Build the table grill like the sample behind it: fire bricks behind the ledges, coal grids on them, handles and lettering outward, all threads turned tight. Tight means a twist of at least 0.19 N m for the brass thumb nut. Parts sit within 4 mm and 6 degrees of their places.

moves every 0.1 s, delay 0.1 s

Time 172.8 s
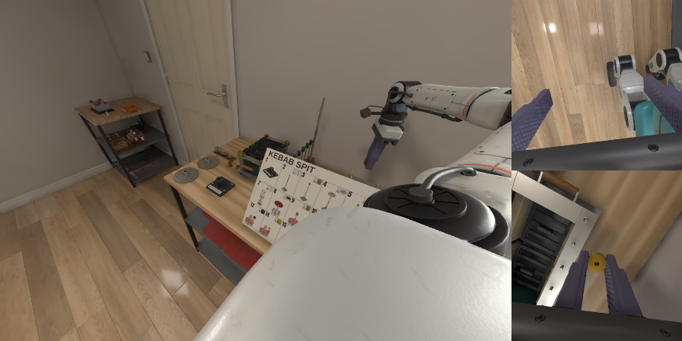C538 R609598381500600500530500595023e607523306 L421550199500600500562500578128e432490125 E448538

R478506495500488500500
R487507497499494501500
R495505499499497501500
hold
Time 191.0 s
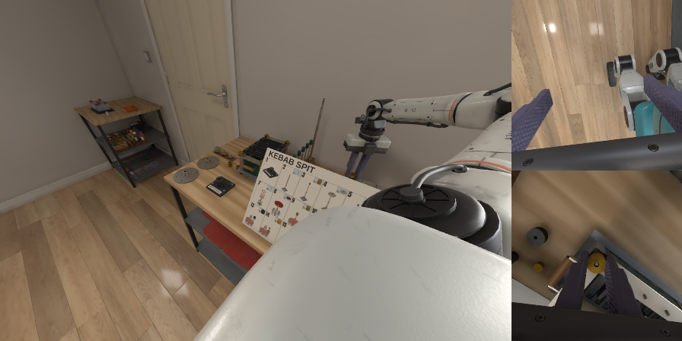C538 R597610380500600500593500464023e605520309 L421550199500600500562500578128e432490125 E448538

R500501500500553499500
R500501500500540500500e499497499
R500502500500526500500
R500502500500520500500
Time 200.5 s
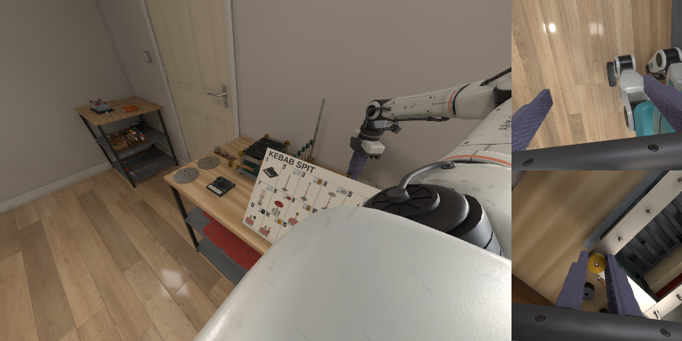C538 R597610380500600500491500400023e603515310 L421550199500600500562500578128e432490125 E448538

R500503500500516500500
R500503500500511500500
R500503500500508500500
R500501500500499500500
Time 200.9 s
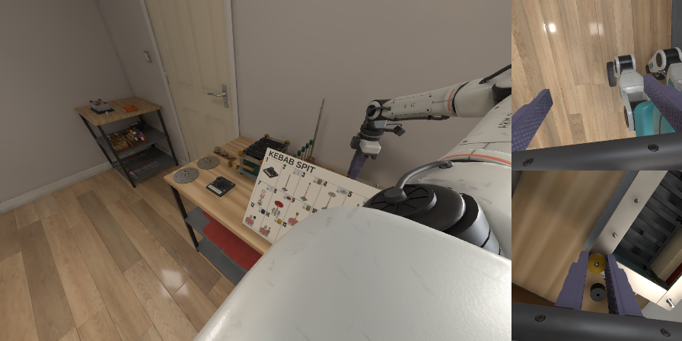C538 R597610380500600500472500404023e602514310 L421550199500600500562500578128e432490125 E448538

hold
hold
hold
hold
R500501500500507500500
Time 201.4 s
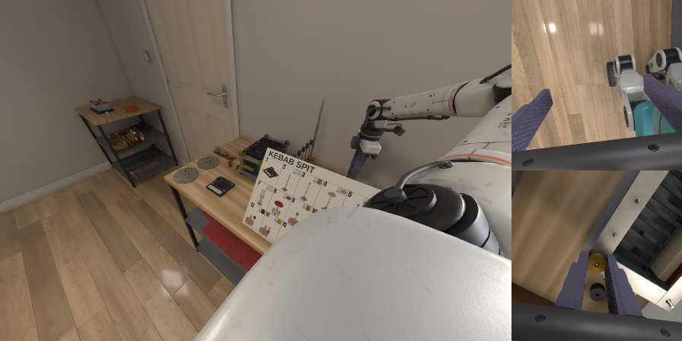C538 R597610380500600500474500404023e602514310 L421550199500600500562500578128e432490125 E448538

R500501500500514500500
R500501500500512500500
hold
hold
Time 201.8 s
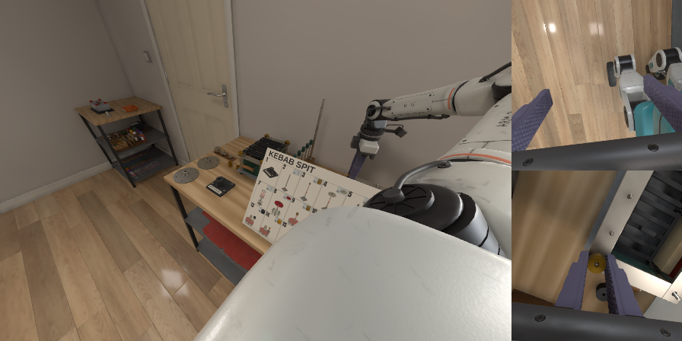C538 R597610380500600500462500407023e602513310 L421550199500600500562500578128e432490125 E448538

R500501500500502500511
hold
hold
hold
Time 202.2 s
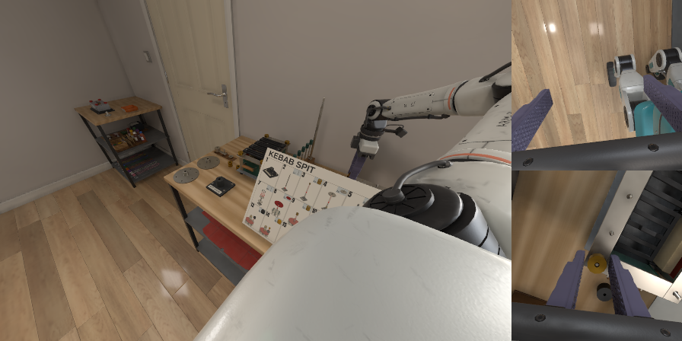C538 R597610380500600500461500408034e602513310 L421550199500600500562500578128e432490125 E448538

R500500500
R500495500
R500488501500500500500
R499476500500498500500
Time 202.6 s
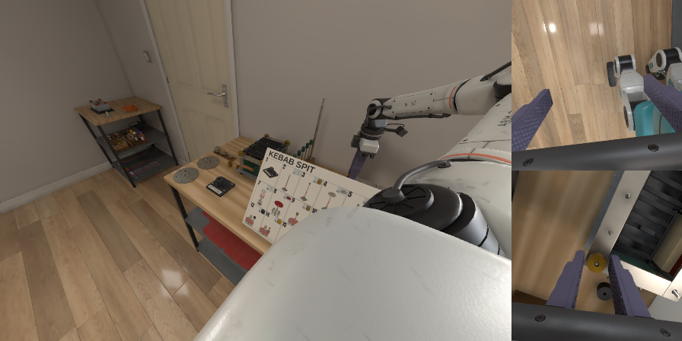C538 R597608379500600500461500408034e601513310 L421550199500600500562500578128e432490125 E448538

R497468499500495500504
R492473496500486500500e503494491
R486483494500477500500
R483493493500471500500
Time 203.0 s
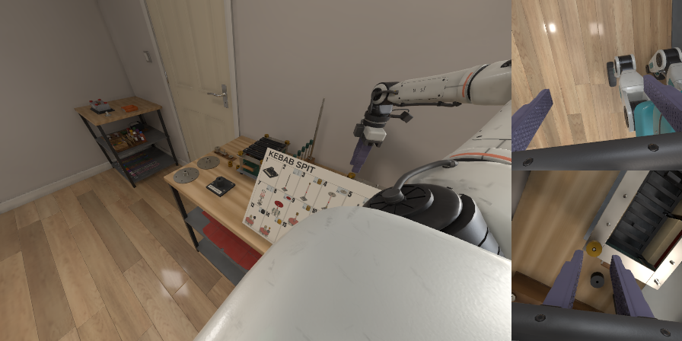C538 R595597379500600500476500403038e602509307 L421550199500600500562500578128e432489125 E448538

R481498492500468500500
R480500492500466500500
R480501491499466500500
R481501491499466500500e504505497
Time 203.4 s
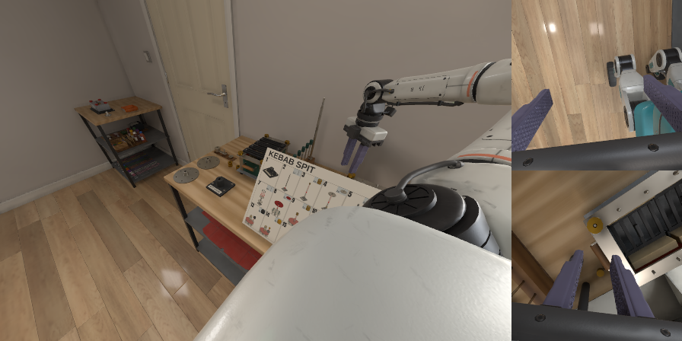C538 R586596375501600500525500403038e603509304 L421550199500600500562500578128e432489125 E448538

R480500491500466501500e505506496
R480500492500466501500e503505498
R481500492500466500500e502504500
R481500491500466500500e502504500
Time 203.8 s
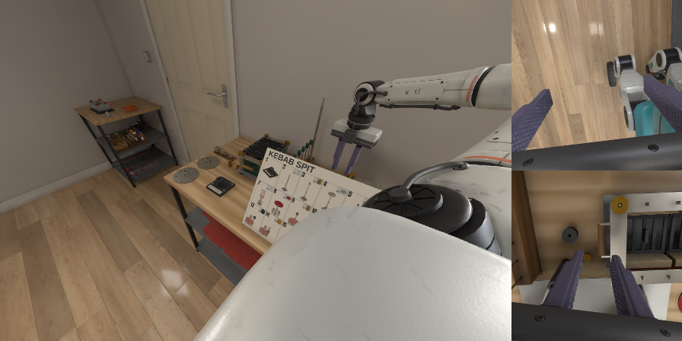C538 R578596371500600500570500428038e605511303 L421550199500600500562500578128e432489125 E448538

R481500491499468500500
R485500493500475500500
R490500496500483501500
R495500498500492501500
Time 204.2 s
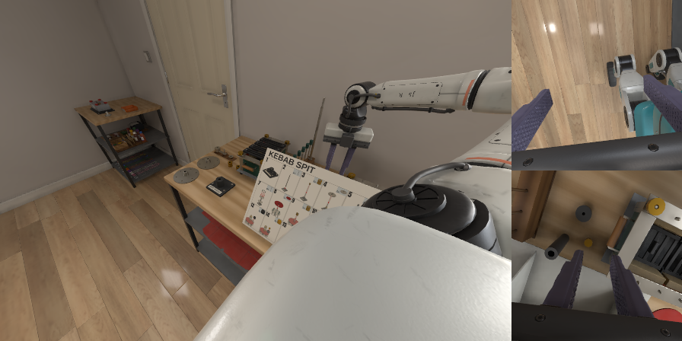C538 R570596368501600500593500464038e605512303 L421550199500600500562500578128e432490125 E448538

hold
R500501500500500500500
hold
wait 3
R499500501
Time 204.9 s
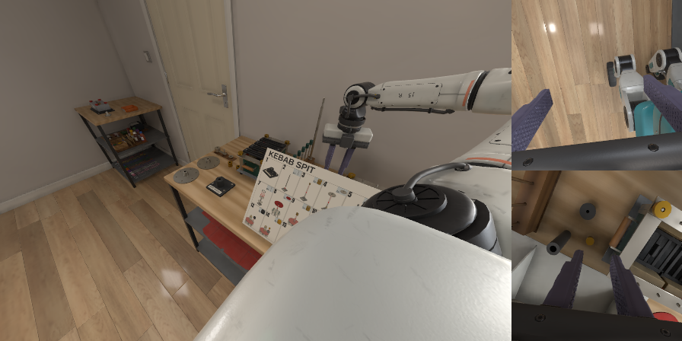C538 R570596368500600500595500468038e605512303 L421550199500600500562500578128e432490125 E448538

hold
R500500500
hold
hold
B499500505
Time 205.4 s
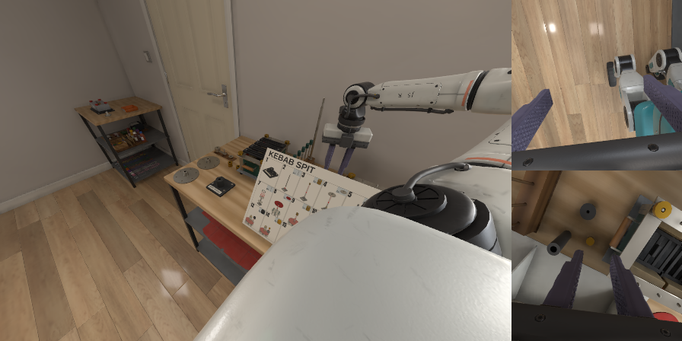C538 R570596368500600500595500468038e605512304 L421550199500600500562500578128e432490125 E448538

B495500518
B492500531
R499499500 B491500535
L500500499 B494500525
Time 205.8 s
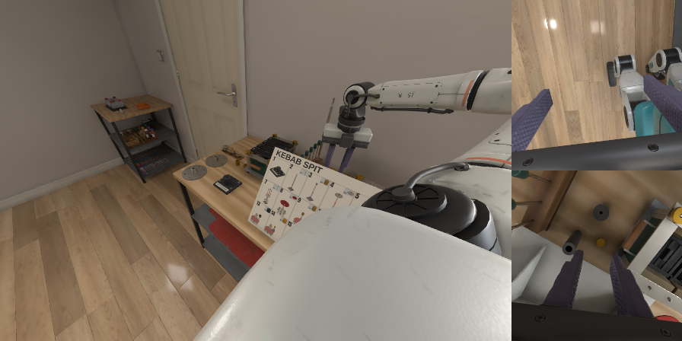C538 R569596368500600500595500468038e606512303 L421550199500600500562500578128e430490126 E448538

R500501500 B498500508
R501501500 L500500501 B500500493
B500500484
B500500476
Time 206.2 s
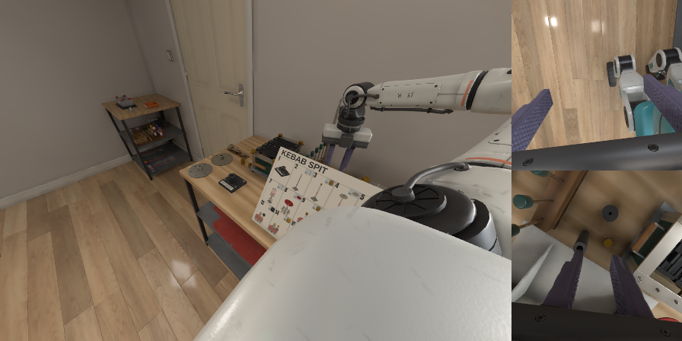C538 R569596368500600500595500468038e605512304 L421550199500600500562500578128e432490124 E448538

R501500500 L500500501 B500500469
R501500500 B500500462
B500500455
B500500448
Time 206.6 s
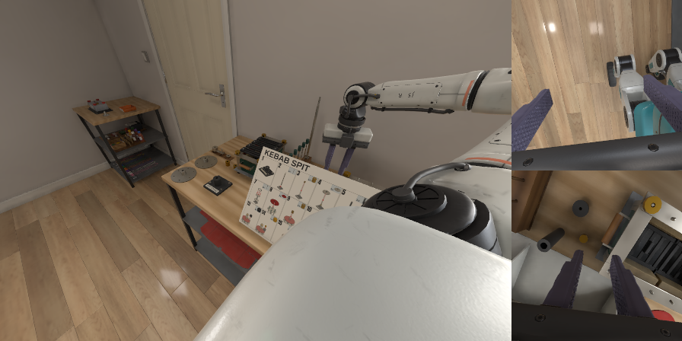C538 R570596368500600500595500468038e605512303 L421550199500600500562500578128e432489125 E448538

B500500442
R501500500 B500500436
B500500431
B500500427
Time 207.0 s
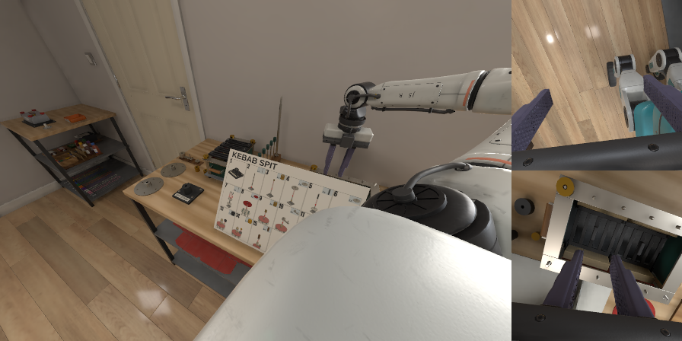C538 R570596368500600500595500468038e605512303 L421550199500600500562500578128e432489125 E448538

B500500424
R500500499 B500500422
L500500501 B500500420
B500500419
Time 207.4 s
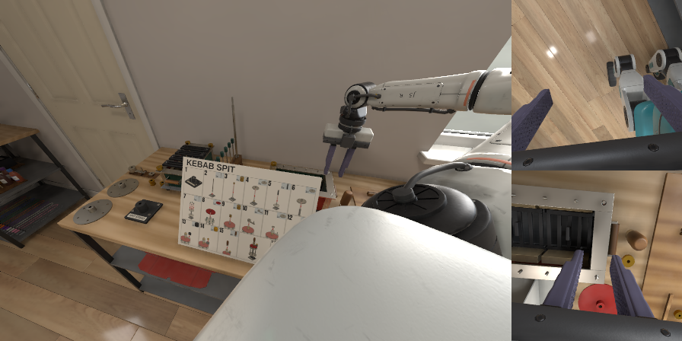C538 R570596368500600500595500468038e605512303 L421550199500600500562500578128e432489125 E448538

L500500500 B500500419
B500500419
B500500421
B500500423
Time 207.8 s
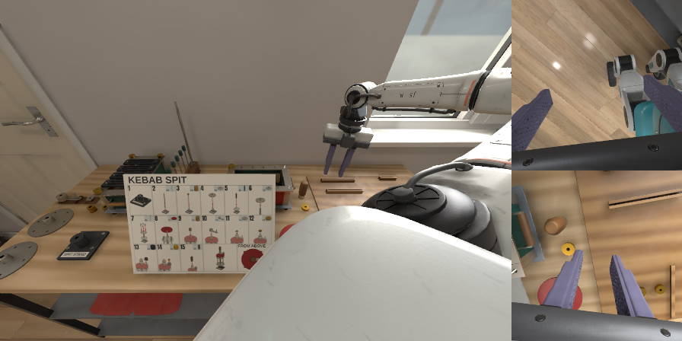C538 R570596368500600500595500468038e603512306 L421550199500600500562500578128e435489123 E448538

B500500427
B500500431
B500500435
B500500440
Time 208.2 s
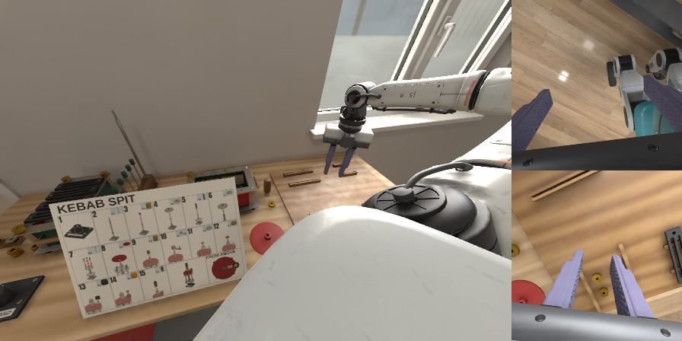C538 R570596368500600500595500468038e603512305 L421550199500600500562500578128e434489123 E448538

B500500446
R499500501 B500500453
B500500460
L500500499 B500500467
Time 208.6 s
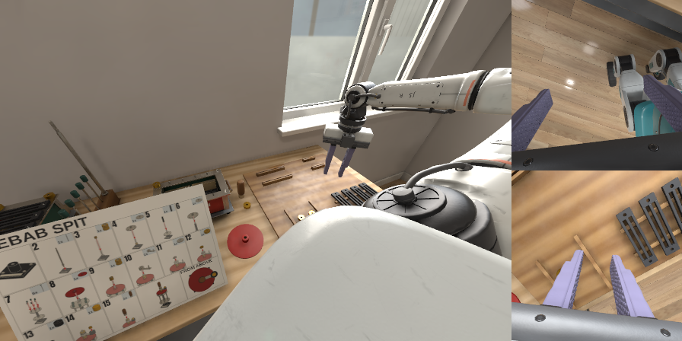C538 R570596368500600500595500468038e604512305 L421550199500600500562500578128e433489124 E448538

B500500475
B500500483
R499500500 B500500491
hold
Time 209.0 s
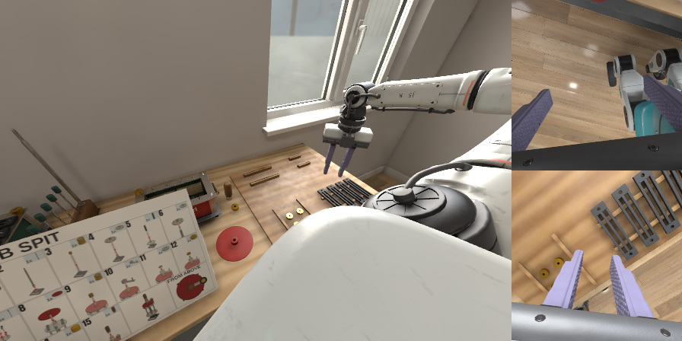C538 R570596368500600500595500468038e605512303 L421550199500600500562500578128e432489125 E448538

R499500500
hold
hold
hold
R497501499500495500500
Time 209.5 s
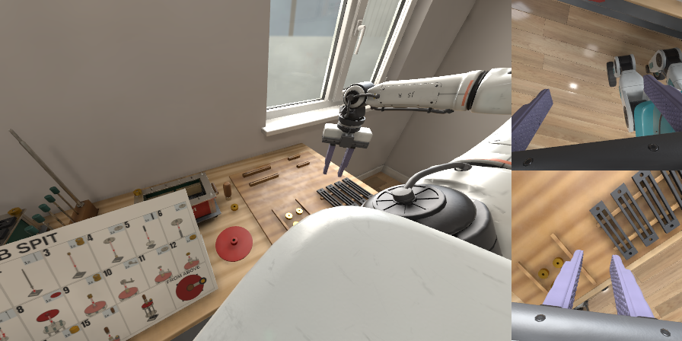C538 R569596368500600500595500468038e605512304 L421550199500600500562500578128e432490125 E448538

R494503497500488500500
R490505495500479500500
R487507494500473500500
R484507493500470500500
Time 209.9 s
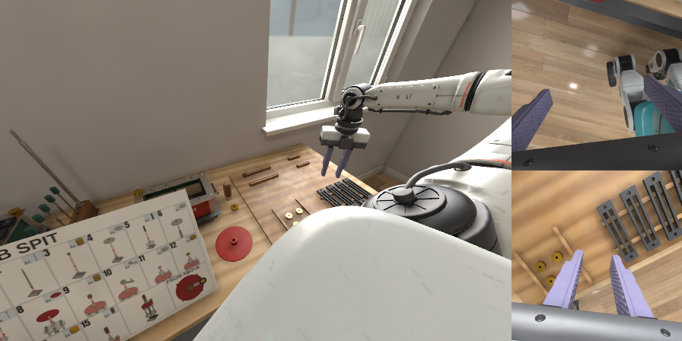C538 R567597367500600500599500486038e605513304 L421550199500600500562500578128e432490125 E448538

R484507493500469500500
R484507493500468500500
R484508493500468500500e500510506
R484508493500468500500
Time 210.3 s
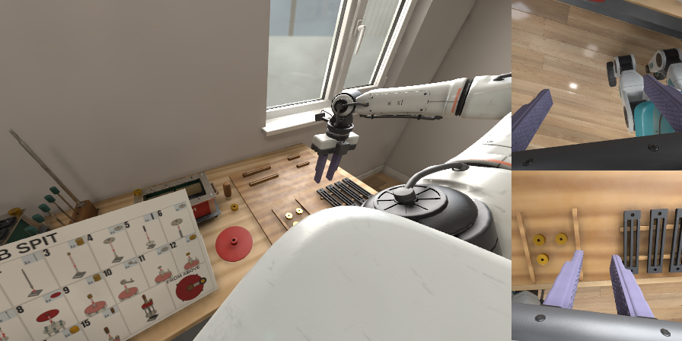C538 R559601363500600500592500539038e605516307 L421550199500600500562500578128e432489125 E448538

R484507493500468500500
R484507493500469500500
R484508493500469500500
R484508493499468500500
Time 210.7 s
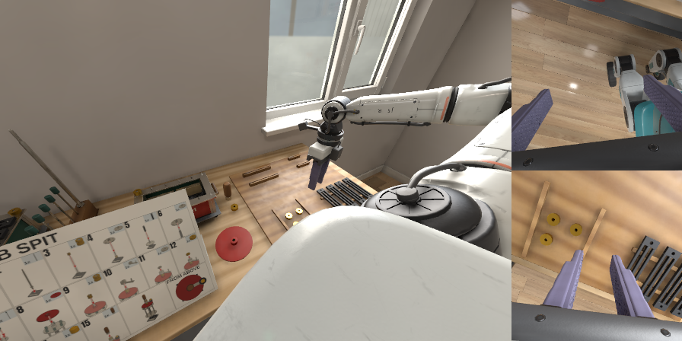C538 R553604361500600501568499573038e604518309 L421551199500600500562500578128e432490125 E448538

R485508493499468500500
R485509493500470500500
R486512494500473501500
R490520495500480501500
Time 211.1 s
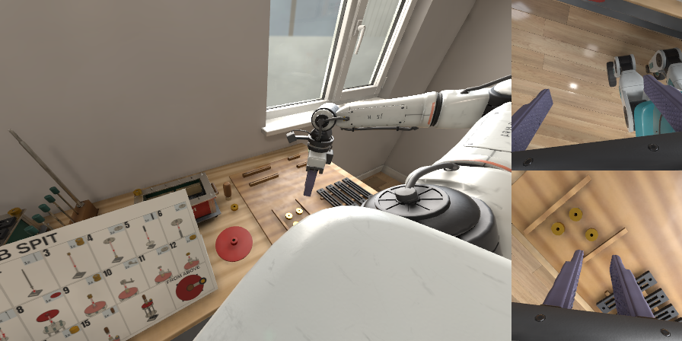C538 R546608358501600500526500596038e602520313 L421551199500600500562500578128e432490125 E448538

R494529497500488500500
R497535499500495500500e494510511
R500537500500499500500e494511511
R500530500
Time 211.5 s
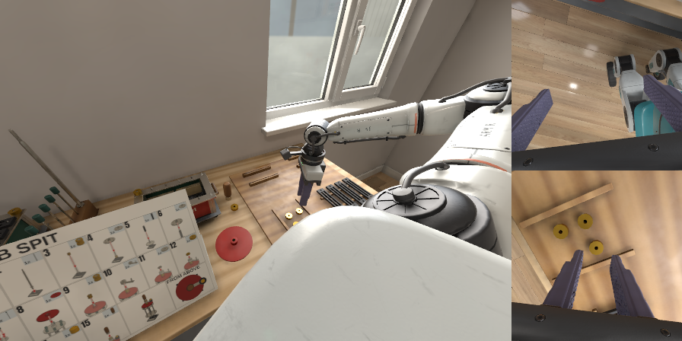C538 R543620356500600500505500600038e600523317 L421550199500600500562500578128e432490125 E448538

R500520500
R500509500
R500502500
hold
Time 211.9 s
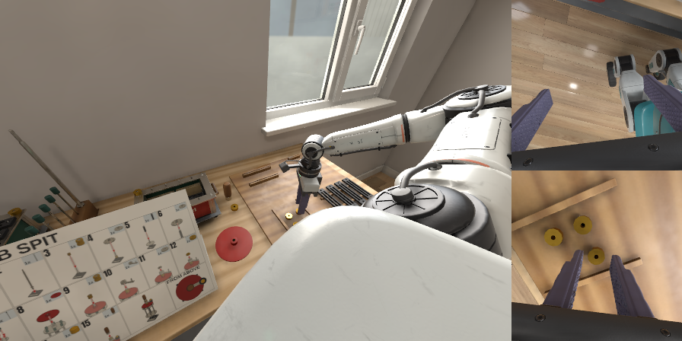C538 R543629356500600500505500600038e598526320 L421551199500600500562500578128e432490125 E448538

hold
R500504500
R501509500
R501513499
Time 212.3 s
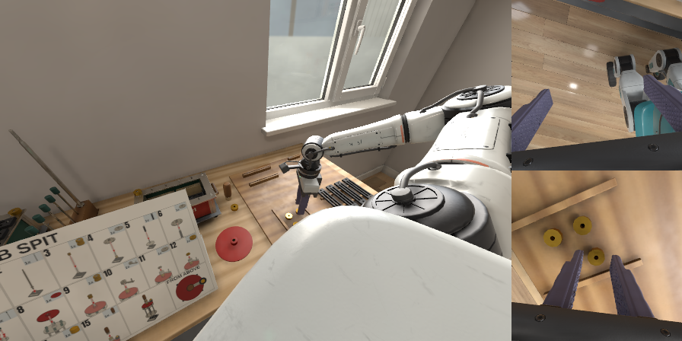C538 R543631356500600500505500600038e598526320 L421551199500600500562500578128e432490125 E448538

R500515500
R500512500
R500506500
hold
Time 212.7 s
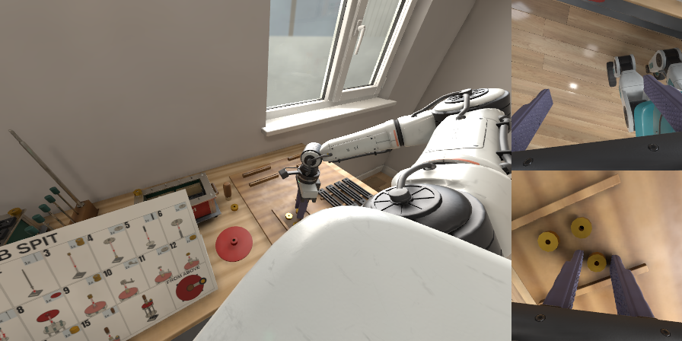C538 R543636356500600500505500600038e596527322 L421551199500600500562500578128e432490125 E448538

R500500500
R500500500500500500462
hold
hold
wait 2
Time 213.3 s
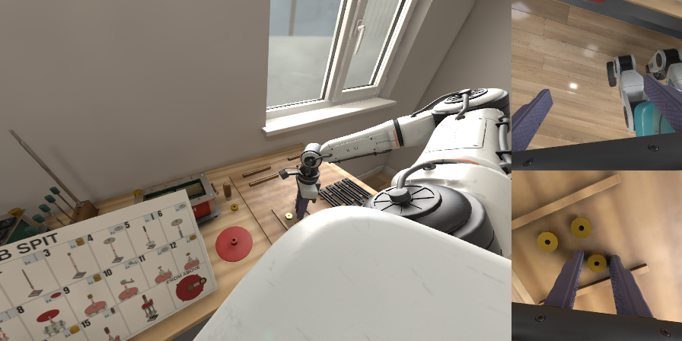C538 R543636356500600500505500600026e596528322 L421551199500600500562500578128e432490125 E448538

hold
hold
hold
R500495500
R500487500
